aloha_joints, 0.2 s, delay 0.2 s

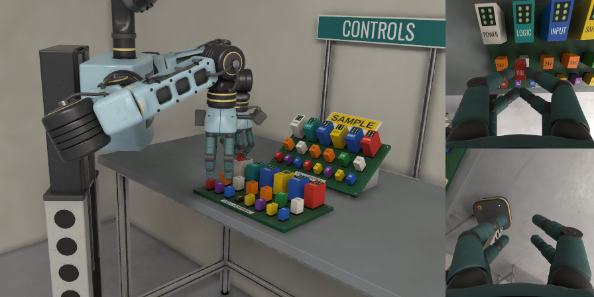R joints 101 102 -76 132 105 -109 128, 297 -385 223, 0 0 -100, -10 -99 0, 36, tips 18 -26 131, 19 26 131, -19 26 131, -19 -26 131. L joints 104 25 -100 114 -80 82 34, 370 29 128, 0 2 -100, 60 -80 -2, 9, tips 18 13 129, 19 -12 130, -19 -5 127, -19 5 127. Torso joints 707. Base. Camera 243 -1307 541, 6 96 -28, 100 -6 2
[1.809, 0.432, -1.751, 1.982, -1.402, 1.431, 0.591, 0.08, 0.018, 0.013, 0.129, 0.019, -0.012, 0.130, -0.019, -0.005, 0.127, -0.019, 0.005, 0.127, 1.754, 1.782, -1.328, 2.299, 1.828, -1.911, 2.230, 0.32, 0.018, -0.026, 0.131, 0.019, 0.026, 0.131, -0.019, 0.026, 0.131, -0.019, -0.026, 0.131, 0.707, 0.000, 0.000, 0.000]

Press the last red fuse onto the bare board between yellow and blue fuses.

[1.720, 0.073, -1.791, 1.724, -1.459, 1.344, 0.748, 0.00, 0.018, -0.009, 0.117, 0.019, 0.023, 0.107, -0.019, 0.021, 0.109, -0.019, -0.022, 0.108, 1.756, 1.778, -1.326, 2.299, 1.832, -1.913, 2.235, 0.32, 0.018, -0.026, 0.131, 0.019, 0.026, 0.131, -0.019, 0.026, 0.131, -0.019, -0.026, 0.131, 0.706, 0.000, 0.000, 0.000]
